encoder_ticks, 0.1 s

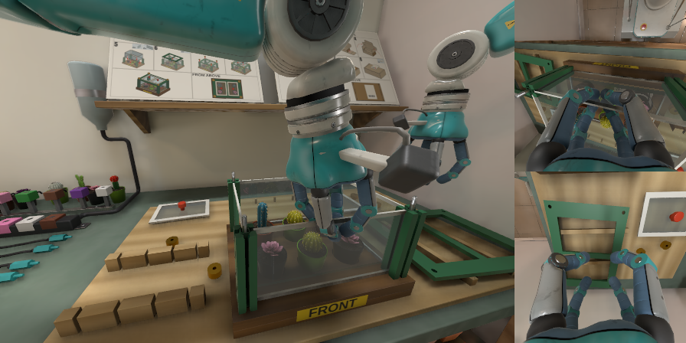R joints 119 83 -136 104 -67 60 -107, 423 -440 996, 0 0 -100, 67 -74 0, 43, tips 0 -29 123, 28 0 123, 0 28 123, -28 0 123. L joints 98 8 -80 89 -90 65 -125, 328 -160 979, 0 -29 -96, -70 68 -21, 6, tips 0 10 123, 10 0 123, 0 -9 124, -10 0 123. Torso joints 470. Base. Camera 168 -21 1109, 93 -22 -29, -23 -97 0
3401,2998,503,3234,1283,2732,830,43,0,-29,123,28,0,123,0,28,123,-28,0,123,3158,2140,1134,3060,1030,2786,626,6,0,10,123,10,0,123,0,-9,124,-10,0,123,470,0,0,2048

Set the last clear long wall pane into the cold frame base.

3241,3058,605,3265,1181,2703,873,45,0,-29,123,29,0,123,0,29,123,-29,0,123,3171,2146,1148,3062,1044,2800,624,15,0,16,123,16,0,123,0,-16,124,-16,0,123,470,0,0,2048
